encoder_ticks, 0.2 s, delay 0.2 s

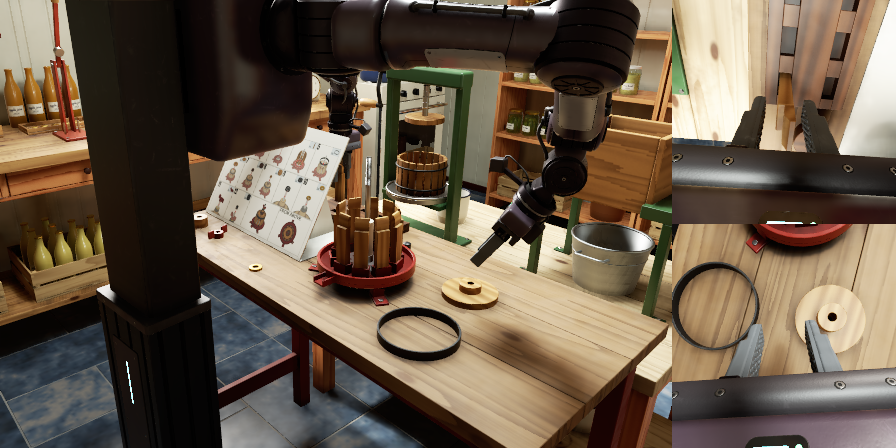R joints 94 77 -122 100 -57 30 8, 372 -312 131, -15 54 -83, 97 26 0, 39. L joints 92 22 -133 55 -54 24 -145, 614 267 99, 0 0 -100, -100 7 0, 34. Torso joints 821. Base. Camera -487 -757 564, 67 64 -38, 69 -73 1
3119,2920,655,3184,1397,2386,2140,39,3099,2302,536,2671,1430,2326,404,34,821,0,0,2048

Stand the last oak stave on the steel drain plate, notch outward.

3119,2920,655,3184,1397,2386,2140,39,3087,2296,533,2658,1436,2327,403,0,821,0,0,2048
